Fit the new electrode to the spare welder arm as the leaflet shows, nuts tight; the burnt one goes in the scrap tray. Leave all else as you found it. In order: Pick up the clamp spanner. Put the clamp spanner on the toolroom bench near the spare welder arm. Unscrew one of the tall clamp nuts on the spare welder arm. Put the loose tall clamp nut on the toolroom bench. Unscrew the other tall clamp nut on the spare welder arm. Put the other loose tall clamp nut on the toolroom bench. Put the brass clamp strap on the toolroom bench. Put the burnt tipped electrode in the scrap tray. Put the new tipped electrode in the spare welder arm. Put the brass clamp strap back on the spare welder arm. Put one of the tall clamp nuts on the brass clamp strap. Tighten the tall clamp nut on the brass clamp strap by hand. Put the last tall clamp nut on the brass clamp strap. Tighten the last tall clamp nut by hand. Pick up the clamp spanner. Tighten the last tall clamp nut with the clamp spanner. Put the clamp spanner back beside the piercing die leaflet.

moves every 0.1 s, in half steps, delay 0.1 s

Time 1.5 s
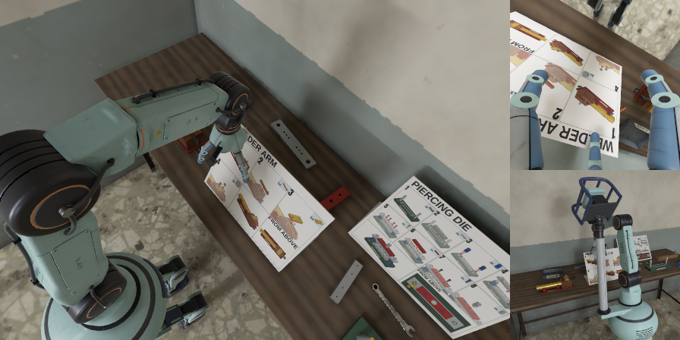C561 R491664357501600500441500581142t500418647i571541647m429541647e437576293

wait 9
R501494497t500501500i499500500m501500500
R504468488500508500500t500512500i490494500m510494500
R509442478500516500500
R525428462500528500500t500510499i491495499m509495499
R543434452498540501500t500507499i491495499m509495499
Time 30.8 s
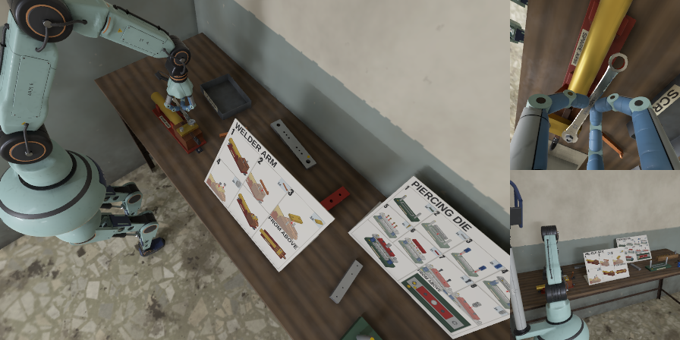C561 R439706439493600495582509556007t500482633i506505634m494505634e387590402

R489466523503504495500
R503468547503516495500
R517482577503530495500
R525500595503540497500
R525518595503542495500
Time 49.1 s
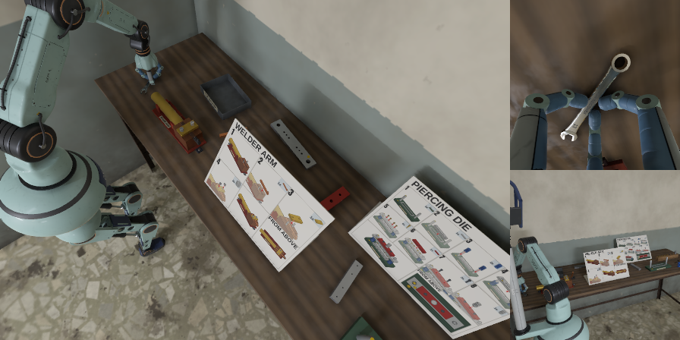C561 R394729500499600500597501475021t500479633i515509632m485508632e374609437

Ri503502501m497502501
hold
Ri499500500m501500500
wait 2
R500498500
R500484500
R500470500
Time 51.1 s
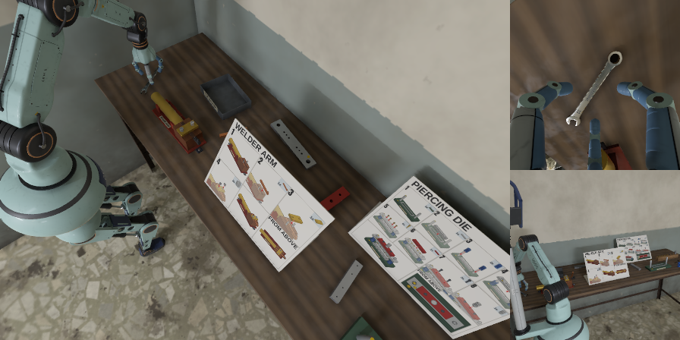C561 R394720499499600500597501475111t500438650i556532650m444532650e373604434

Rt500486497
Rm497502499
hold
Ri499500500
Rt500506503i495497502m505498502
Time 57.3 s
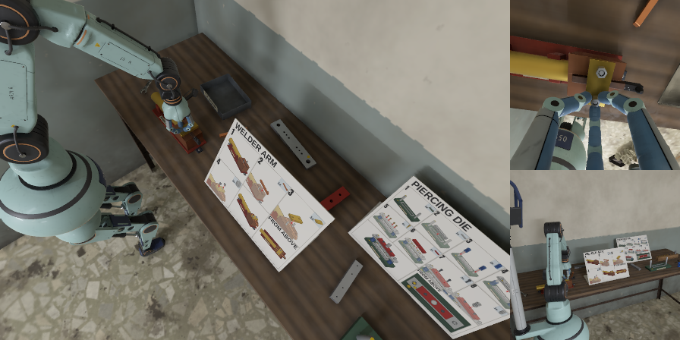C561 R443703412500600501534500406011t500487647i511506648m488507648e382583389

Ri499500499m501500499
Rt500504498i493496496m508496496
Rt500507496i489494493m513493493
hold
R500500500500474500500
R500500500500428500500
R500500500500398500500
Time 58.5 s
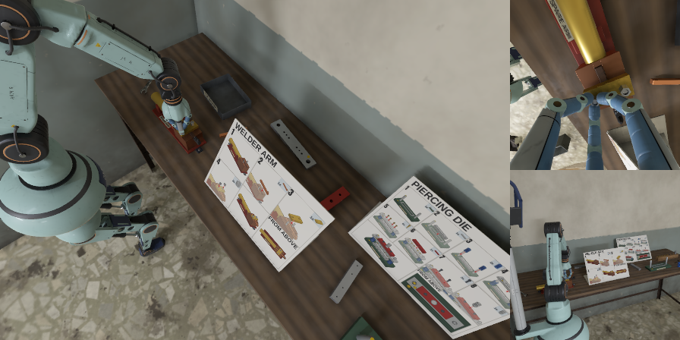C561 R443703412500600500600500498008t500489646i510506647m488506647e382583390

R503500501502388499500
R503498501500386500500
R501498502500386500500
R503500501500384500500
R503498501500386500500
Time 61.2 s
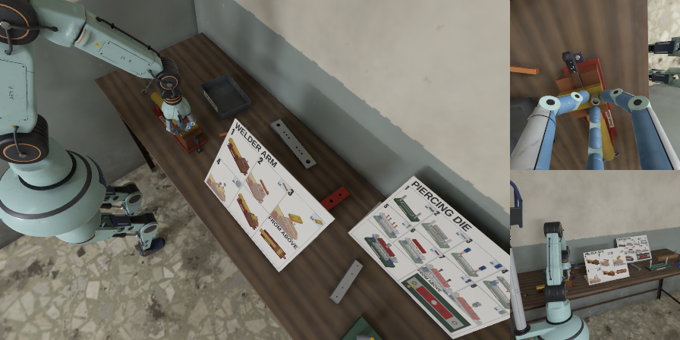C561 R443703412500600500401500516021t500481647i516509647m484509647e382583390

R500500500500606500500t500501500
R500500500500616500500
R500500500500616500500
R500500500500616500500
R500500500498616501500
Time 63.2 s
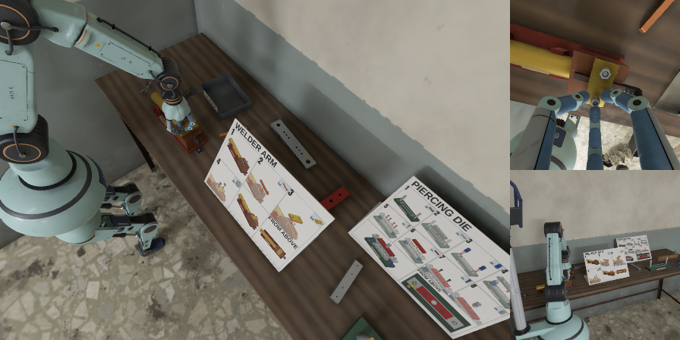C561 R443703412499600500523500403020t500482647i516509647m484509647e382583390

R498500501499616498500
R498500501500618500500
R500500500500592500500
R502500499498542501500
hold
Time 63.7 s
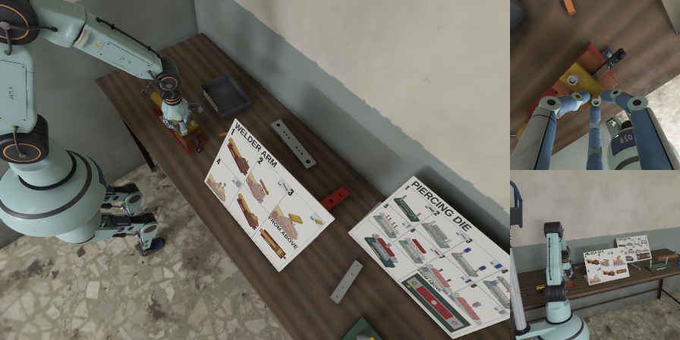C561 R443703412500600500443500418020t500482647i516509647m484509647e382583389

R500500500500500500500
hold
hold
Rt500505500i495498500m505497500
hold
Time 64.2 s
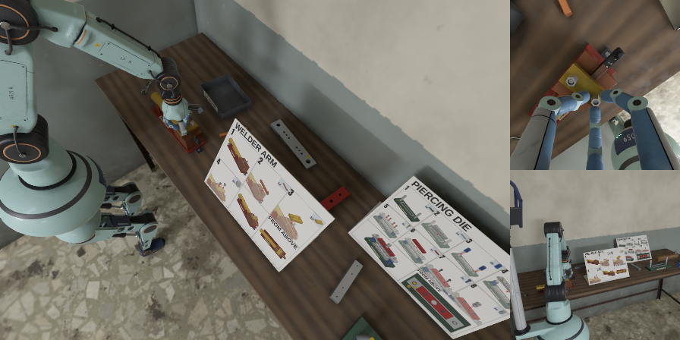C561 R443703412500600500443500418020t500482647i516509647m484509647e382583389

Rt500505500i495497500m505497500
Rt500505500i495497500m506497500
Rt500505500i499499499m501499499
Rt500501499i497498498m504498498
Rt500504497i492495495m509495495
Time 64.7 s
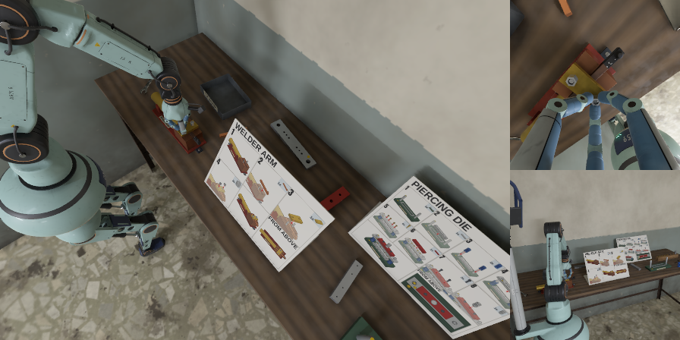C561 R443703412500600500443500418010t500488647i512507647m489507647e382583389

Rt500508495i487493493m513492492
R500500500500474500500t500509495i486492492m514492491
R500500500500428500500m514492492
R501498502500396500500
R501498502502384499500
R500498500502384499500m514493492
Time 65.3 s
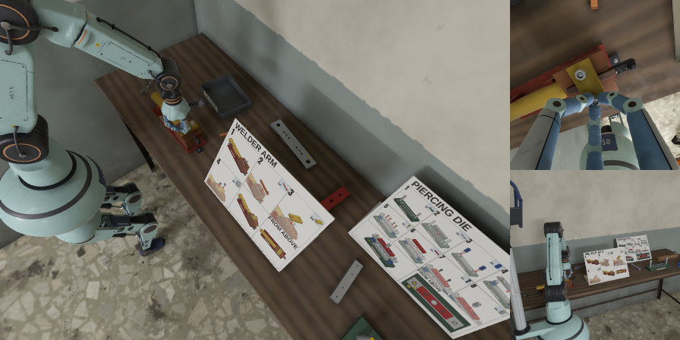C561 R443703412500600500495500400008t500489646i511507646m489506647e382583389

R500498500500382500500
R501500502500384500500
R503498501503382501500
R503498501503382501500
R501500502500384500500i489492494m515494492
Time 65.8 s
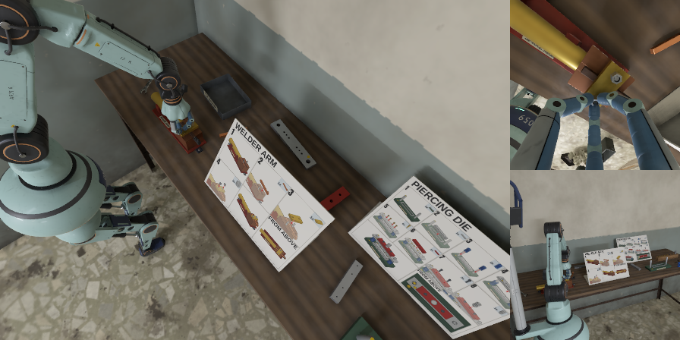C561 R443703412500600500586500450008t500489646i510507646m488505647e382583389

R501498502500384500500
R501498502500384500500
R501500502503382501500m516496492
R501500502503384501500
R501498502500382500500
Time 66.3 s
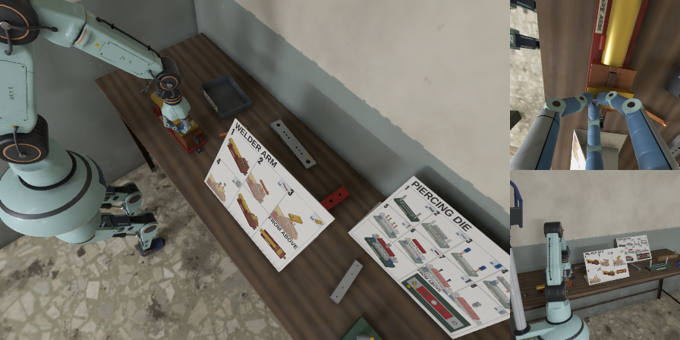C561 R443703412500600500590500544008t500488646i510506646m488505647e382583389

R501498502500384500500
R501500502500384500500
R501500502500384500500
R501498502500384500500
R501498502501382502500
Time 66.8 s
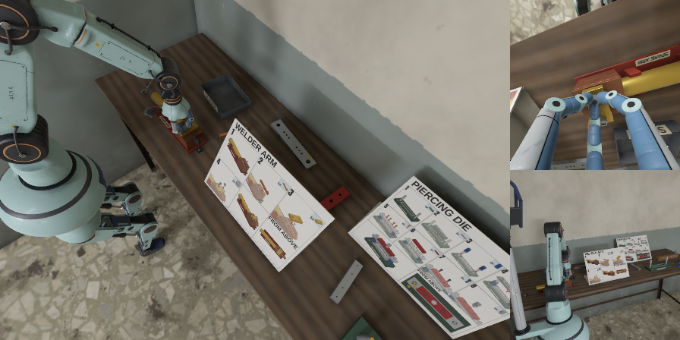C561 R443703412500600499503501600008t500488646i511505647m490505647e382583390

R501500502501382502500
R499500503502382499500
R499498503502382499500
R500500500500386500500t500510495i487493492m512495493
R500500500500410500500
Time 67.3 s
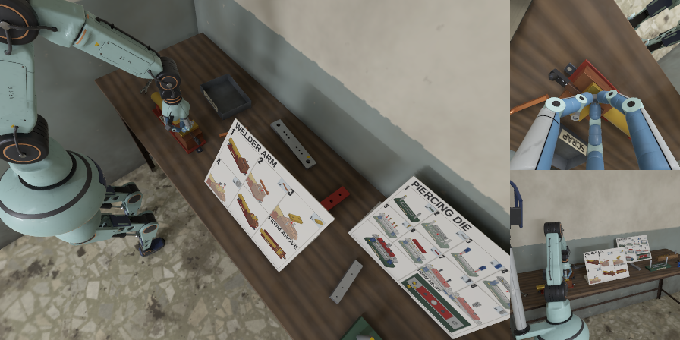C561 R443703412500600500412500548008t500488646i512505647m491506647e382583389

R500500500500454500500
hold
hold
Rt500507497i490495495m509495495
Rt500502499i497498498m503498498
Rt500499500i501500500m499501500
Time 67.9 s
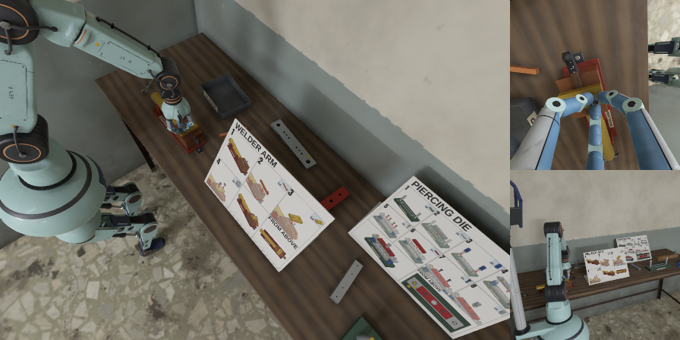C561 R443703412500600500400500509009t500488646i512506647m490506647e382583390

Rt500497500i503501500m497502500
Rt500495500i504502500m496503500
Rt500494500i504503500m495503500
Rt500497500i502503500m496502500
Rm498501500
R500500500500508500500
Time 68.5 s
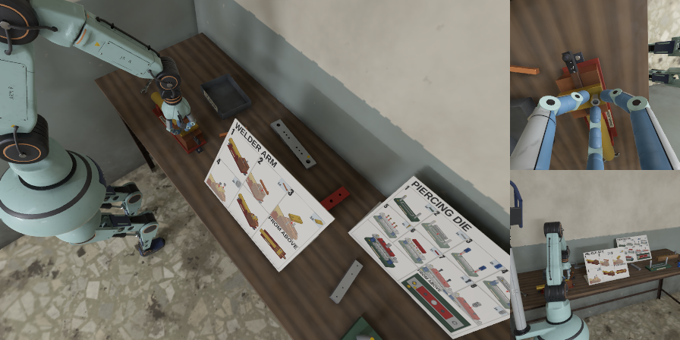C561 R443703412500600500400500509021t500482646i516509647m484510647e382583389

R500500500500548500500
R500500500500592500500
R500500500500612500500
R500500500500618500500
R500500500500616500500
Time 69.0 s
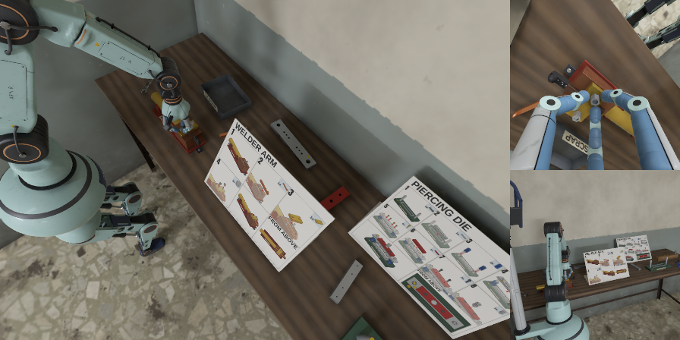C561 R443703412500600500436500577021t500482646i516509647m484510647e382583389

R500500500498616501500
R500500500498616501500
R501500502500618500500
R500500500500616500500
R500500500498616501500
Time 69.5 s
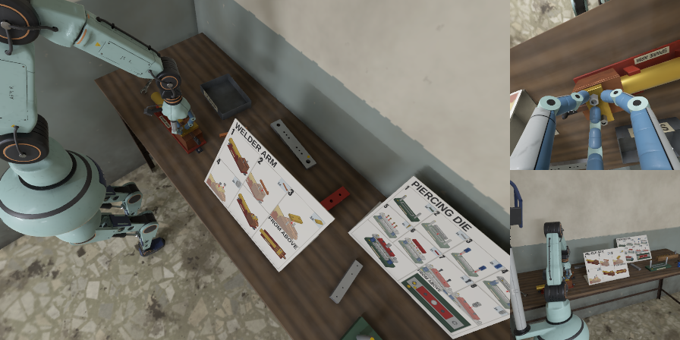C561 R443703412500600500539500592021t500482646i516510647m484510647e382583389

R500500500498616501500
R500500500500616500500
R500498500499618498500
R500498500499616498500
R500500500500616500500
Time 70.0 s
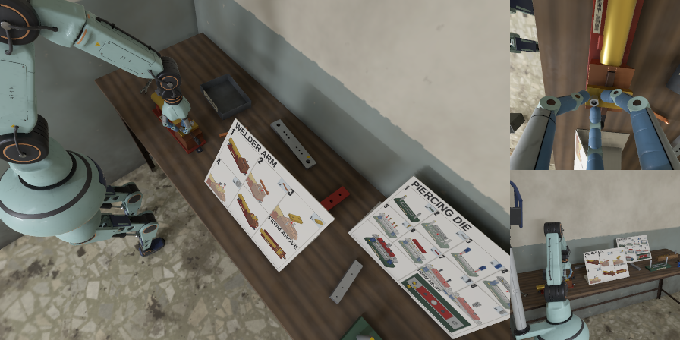C561 R443703413500600500600500508021t500482646i516510647m484510647e382583389

R500502500500616500500
R500500500500618500500
R500500500500616500500
R500500500500616500500
R500500500498616501500
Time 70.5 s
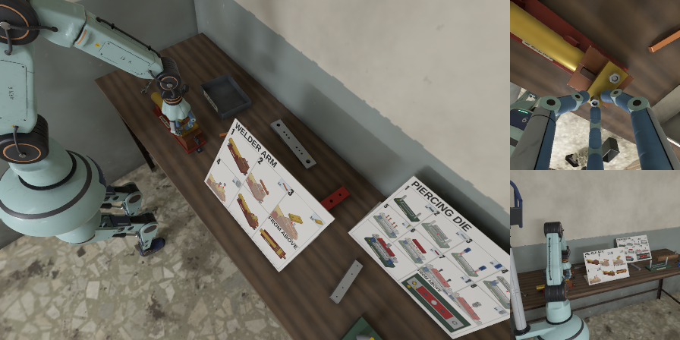C561 R443703412500600501553501415021t500482646i516510647m484510647e382583389

R500500500498616501500
R498500501499616498500
R498500501499616498500
R500500500500608500500
R502500499500568500500
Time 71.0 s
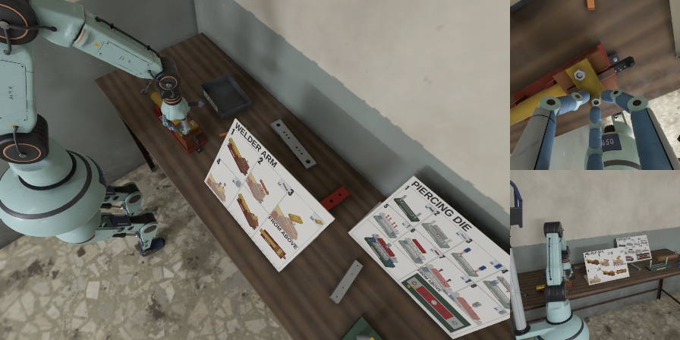C561 R443703413500600501452501412021t500482646i516510647m484510647e382583389

hold
R500500500500504500500
hold
hold
Rt500505500i495497500m505497500
hold
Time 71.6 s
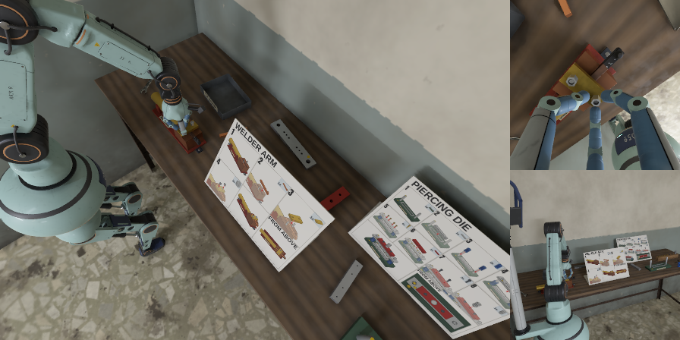C561 R443703412500600501442501418021t500482646i516510647m484510647e382583389

Ri495497499
Rt500505500i494497499m505497499
Ri499499499m501499499
Rt500505500
Rt500502498i494497497m506496497
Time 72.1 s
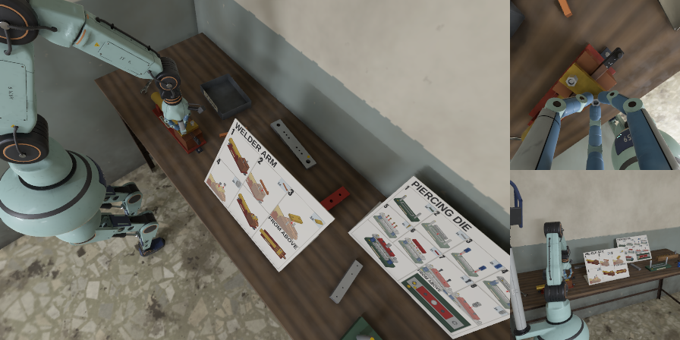C561 R443703412500600501442501418011t500489647i513507647m488507647e382583389

Rt500506496i489494494m511493494
R498500501500492500500t500508495i485491492m515491492
R500500500500452500500i486492492m514492492
R500498500500408500500m513493493
R500498500500386500500m513494493
R500500500500384500500i487493493
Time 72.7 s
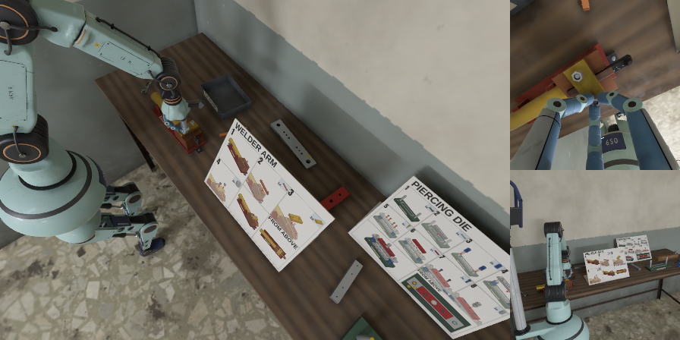C561 R443703412500600500485500401008t500489646i511506647m489506647e382583389

R500500500500384500500
R501498502501382502500
R501498502501382502500
R502500499502382499500
R500500500502382499500
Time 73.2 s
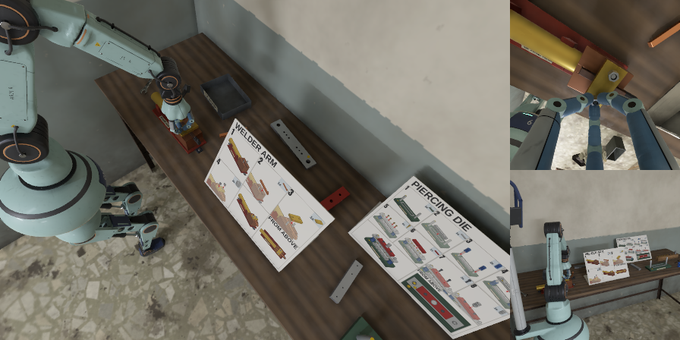C561 R443703412500600500580500441008t500489646i510507646m488505647e382583389

R501498502500384500500t500509495i489492493m515496492
R503500501501384502500
R503500501501384502500
R501498502502384499500
R501498502502384499500
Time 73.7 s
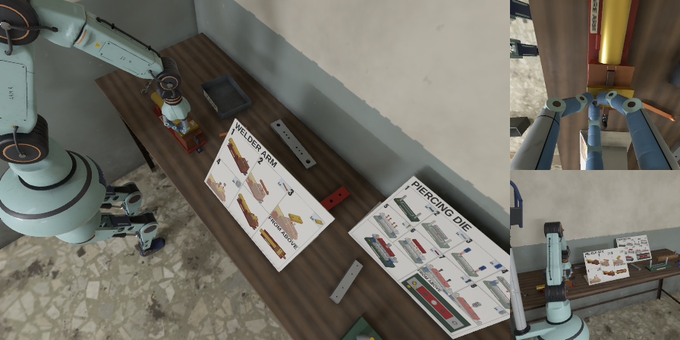C561 R443703412499600500594501534008t500488646i510506646m489505646e382583389

R501500502500384500500
R501500502500384500500
R501498502500382500500
R501498502500384500500
R501498502501382502500
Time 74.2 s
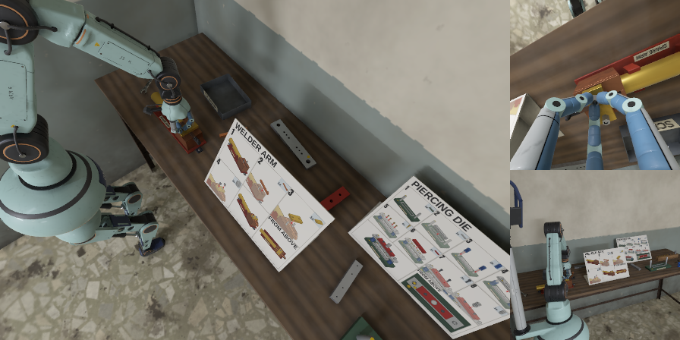C561 R443703412500600500514500599008t500488646i511505646m489505646e382583389

R501498502501382502500m514497494
R501500502502384499500
R499498503502384499500
R499498503500384500500
R499500503500392500500t500510495i487494493m512495493
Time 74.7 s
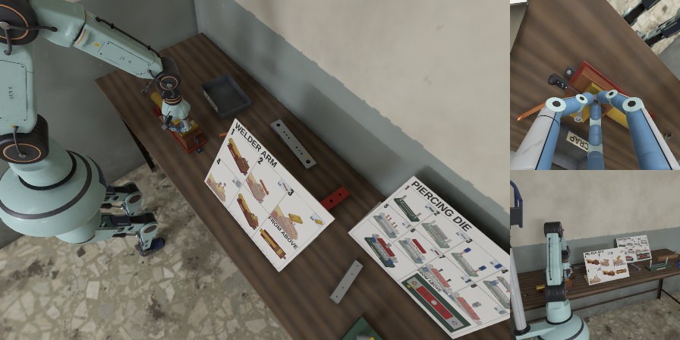C561 R443702412500600500412500548008t500488646i512505647m491506647e382583389

R498500501500432500500
R500500500500474500500
hold
Ri486495493m511494494
Rt500507497i489496495m508495496
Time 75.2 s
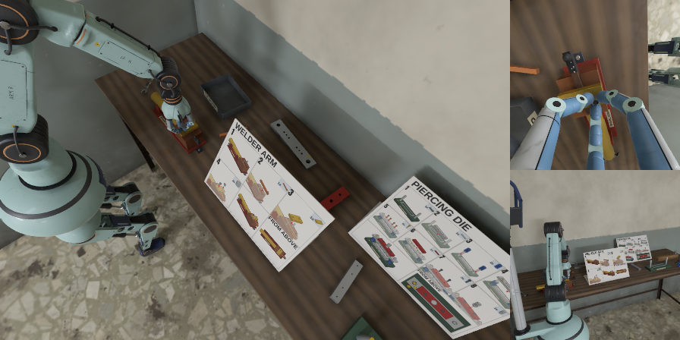C561 R443703412500600500400500509008t500489646i512505647m491507647e382583389

Rt500502499i496499499m503498499
Rt500499500i501500500m499501500
Rt500497500i503501500m498502500
Rt500495499i504502499m496503499
Rt500496500
Ri502502500m497502500
Rm497500500
R500500500500508500500t500499500
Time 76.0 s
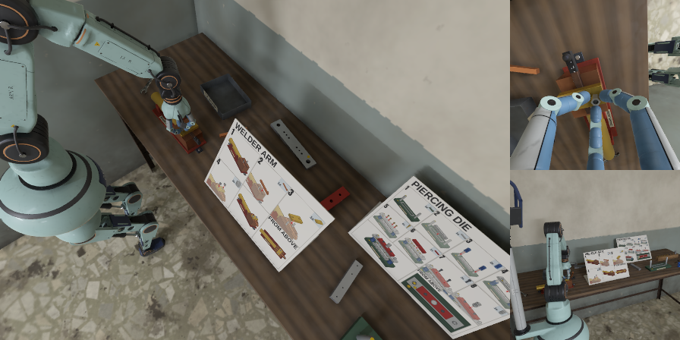C561 R443703412500600500400500509019t500483646i516508647m486510646e382583389

R500500500500548500500t500499500i500501500
R500500500500592500500
R500500500500612500500
R500500500500616500500
R500498500498616501500
